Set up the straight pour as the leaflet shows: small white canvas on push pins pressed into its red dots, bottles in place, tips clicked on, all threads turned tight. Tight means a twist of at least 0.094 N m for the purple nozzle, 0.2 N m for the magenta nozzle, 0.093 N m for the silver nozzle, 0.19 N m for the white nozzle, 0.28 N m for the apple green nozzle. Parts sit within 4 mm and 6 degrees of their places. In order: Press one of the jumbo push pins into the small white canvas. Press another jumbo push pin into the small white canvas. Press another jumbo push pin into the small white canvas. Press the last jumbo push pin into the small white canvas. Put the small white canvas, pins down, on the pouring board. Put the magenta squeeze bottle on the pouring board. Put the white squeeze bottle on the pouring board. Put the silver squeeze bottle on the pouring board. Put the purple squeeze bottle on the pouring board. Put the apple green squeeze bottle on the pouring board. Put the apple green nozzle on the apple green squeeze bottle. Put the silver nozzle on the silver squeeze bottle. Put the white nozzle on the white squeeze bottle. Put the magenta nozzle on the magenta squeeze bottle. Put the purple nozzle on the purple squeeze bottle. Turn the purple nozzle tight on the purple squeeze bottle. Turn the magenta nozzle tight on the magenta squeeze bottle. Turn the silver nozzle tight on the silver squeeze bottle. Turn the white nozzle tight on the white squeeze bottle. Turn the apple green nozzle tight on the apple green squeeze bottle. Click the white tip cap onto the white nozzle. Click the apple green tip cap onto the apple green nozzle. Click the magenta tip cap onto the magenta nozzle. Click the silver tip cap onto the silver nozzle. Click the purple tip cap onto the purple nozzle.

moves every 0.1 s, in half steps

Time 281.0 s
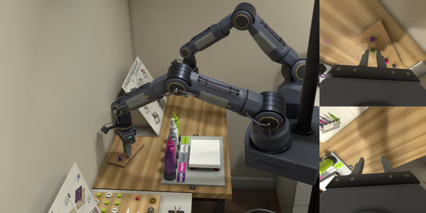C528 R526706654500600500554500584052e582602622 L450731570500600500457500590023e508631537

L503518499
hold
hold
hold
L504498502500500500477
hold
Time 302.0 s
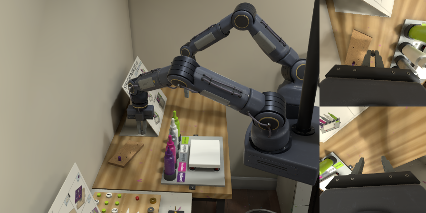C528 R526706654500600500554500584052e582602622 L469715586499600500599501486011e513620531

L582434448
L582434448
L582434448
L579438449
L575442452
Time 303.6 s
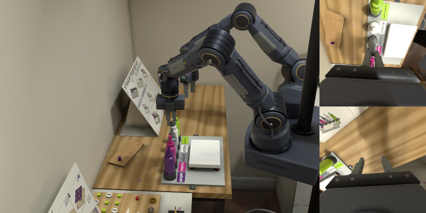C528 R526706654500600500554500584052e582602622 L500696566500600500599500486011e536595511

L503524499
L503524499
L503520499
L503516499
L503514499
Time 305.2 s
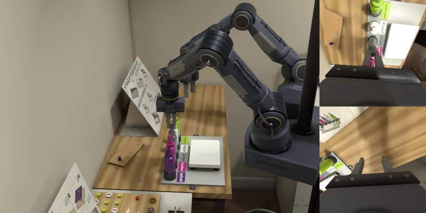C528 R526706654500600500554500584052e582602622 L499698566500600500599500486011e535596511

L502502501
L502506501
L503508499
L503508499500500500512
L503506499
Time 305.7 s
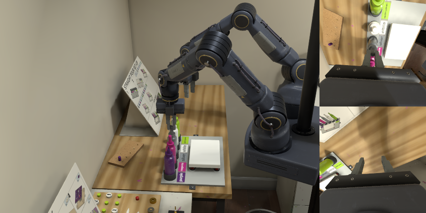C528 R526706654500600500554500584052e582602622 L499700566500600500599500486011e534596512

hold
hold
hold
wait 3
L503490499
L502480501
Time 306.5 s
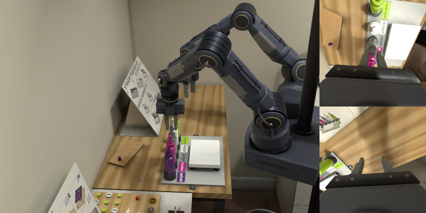C528 R526706654500600500554500584052e582602622 L499700566500600500599500486023e534596512

L497464501500496500500
L488454501500490500497
L470454500499480502500
L451464499500474500500
L428478498500468500500
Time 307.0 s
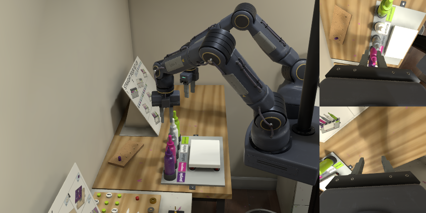C528 R526706654500600500554500584052e582602622 L495691566499600500600501496023e536595512

L417492499500464500500
L410498500499462502500
L409500497501462503500
L413506497501462503500
L415514498499462502500
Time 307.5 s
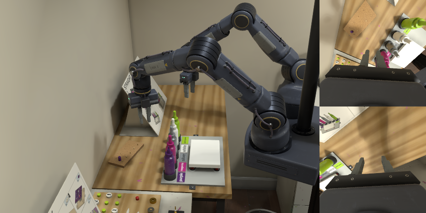C528 R526706654500600500554500584052e582602622 L471689565500600500595500531020e526603517

L423534500500464500500
L432554500500468500500
L437574499499470502500
L439586499501470503500e450576526
L444590500501470503500e453580525
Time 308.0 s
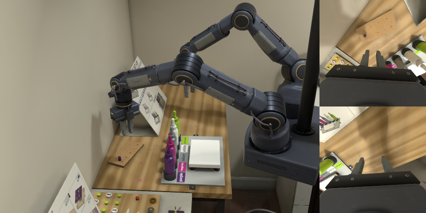C528 R526706654500600500554500584052e582602622 L452705565500600500582500557020e514618525

L449588498501472503500e459580526
L460578499499478502500e468574526
L470566500499484502500
L484542501
L496524500501496503500
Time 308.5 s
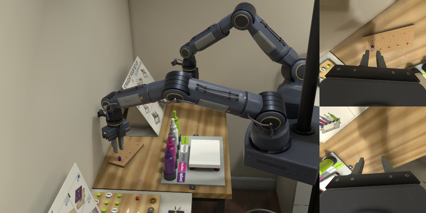C528 R526706654500600500554500584052e582602622 L442723565500600499571500571020e506635530

L502508501
hold
hold
hold
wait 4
L504508500
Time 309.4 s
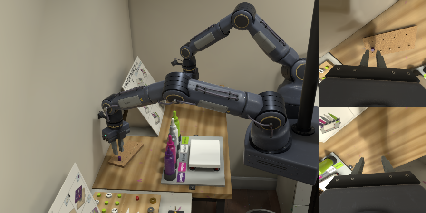C528 R526706654500600500554500584052e582602622 L442725565499600500570501571020e506636530

L504520500501500498500
L503532499
L503534499
L503528499
L503518499
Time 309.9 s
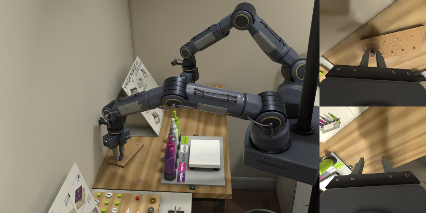C528 R526706654500600500554500584052e582602622 L442733565500600500570500571020e505640531

hold
hold
L504498502498500499480
hold
L504500502500500500500
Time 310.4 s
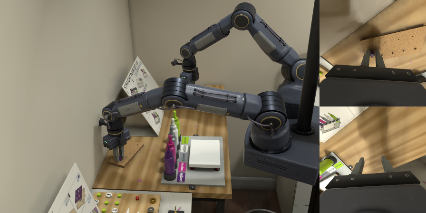C528 R526706654500600500554500584052e582602622 L442733565501600500570500571012e505641531

L503498499
hold
hold
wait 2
L503490499
L505480498
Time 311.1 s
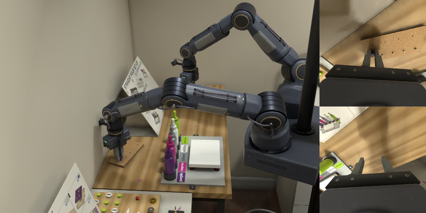C528 R526706654500600500554500584052e582602622 L442733565501600500570500571011e505641531

L515462492
L531448485
L554440470
L572438459
L584436452
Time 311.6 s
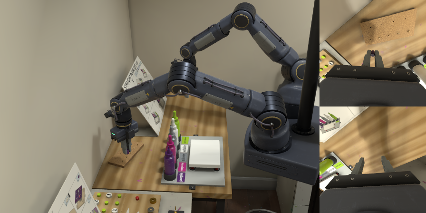C528 R526706654500600500554500584052e582602622 L453719558500600500570500571011e511624523

L588436449
L592434447
L591436448
L592436449
L591438448e581436455
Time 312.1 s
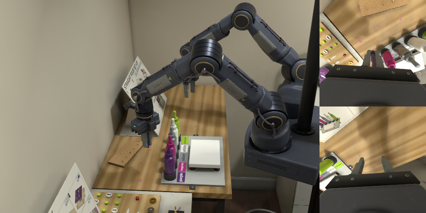C528 R526706654501600500554500584052e582602623 L476703545500600500570500571011e529602510

L590438450e586442457
L587442451
L572456459
L557474469
L532494483
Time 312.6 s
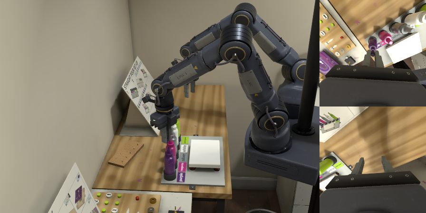C528 R526705654500600500554500584052e582602623 L493693535500600500570500571011e549589503

L516504491
L506504497
hold
hold
L502504501
L501512503
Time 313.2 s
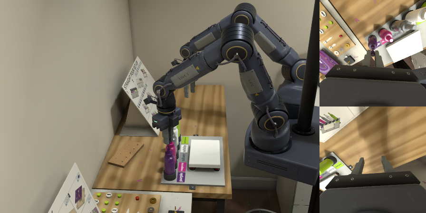C528 R526706654500600500554500584052e582602623 L495694533500600500570500571011e550589502

L502522501
L502526501
L502526501
L502522501
L503516499
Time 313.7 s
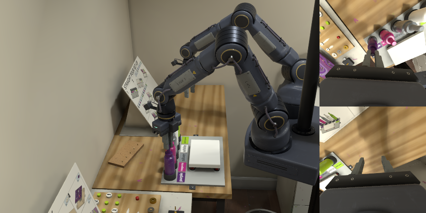C528 R526706654500600500554500584052e582602623 L495700534500600500570500571011e546591503

L504514500
L504512500
L503506499
L503498499
L503490499
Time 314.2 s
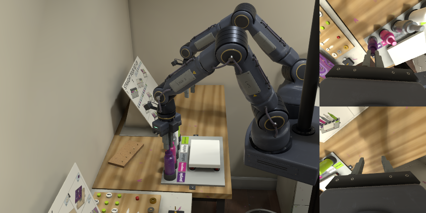C528 R526706654500600500554500584052e582602623 L495700534500600500570500571011e546591503

L503484499
L502482501
hold
hold
hold
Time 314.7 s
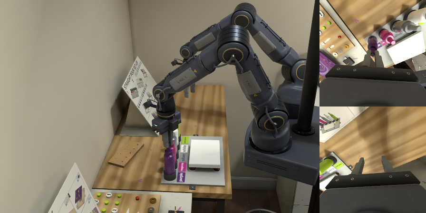C528 R526706654500600500554500584052e582602623 L495698534500600500570500571011e547590503

L504502500
L504506500
L503510499
L502508501500500500512
L504506502
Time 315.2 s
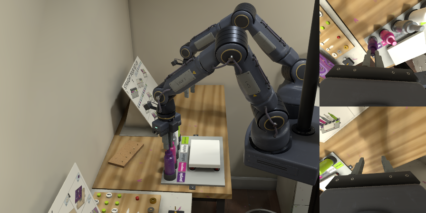C528 R526706654500600500554500584052e582602623 L495700534500600500570500571011e546591503

hold
hold
L503498499
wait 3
L504490500
L508478502
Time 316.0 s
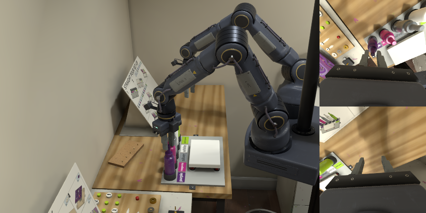C528 R526706654500600500554500584052e582602623 L495700534500600500570500571023e546591503

L524462501
L542450502
L566438503
L586434505
L597434504
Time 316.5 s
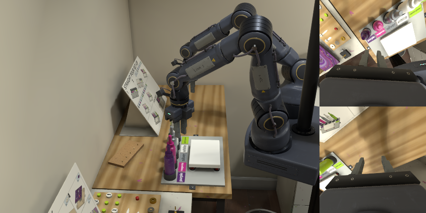C528 R526706654501600500554500584052e582602623 L507687534500600500570500571023e563584502

L600434503500500500537
L599434505
L601434506
L601434506
L599436505e620518491
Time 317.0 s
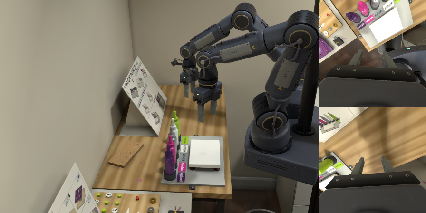C528 R526706654501600500554500584052e582602623 L535669536499600500570501571060e595581499

L595438505
L584444504
L564458502
L543472500
L521486500
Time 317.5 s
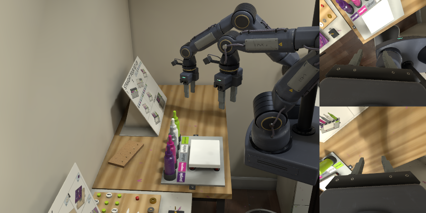C528 R526706654500600500554500584052e582602623 L551658537500600500570500571060e617588497

hold
hold
hold
hold
hold
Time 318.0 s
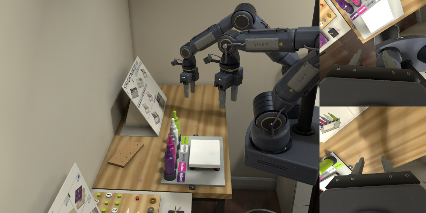C528 R526706654500600500554500584052e582602623 L551658537500600500570500571060e618588497

L503500499
hold
hold
hold
hold
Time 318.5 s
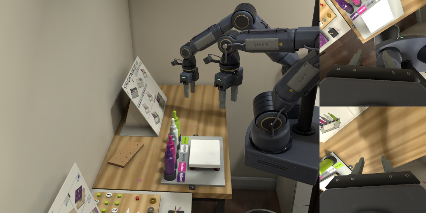C528 R526706654500600500554500584052e582602623 L551658536500600500570500571060e618588497

done
